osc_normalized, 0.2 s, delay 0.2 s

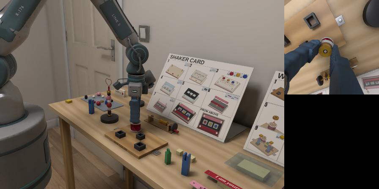R 496 -86 865, 0 1 -100, 46 89 1, 29. Base. Camera 177 -872 1245, 38 87 -32, 92 -40 2

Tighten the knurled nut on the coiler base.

[0.011, -0.035, 0.000, 0.005, 0.001, -0.689, 1.00, 0.000, 0.000, 0.000]
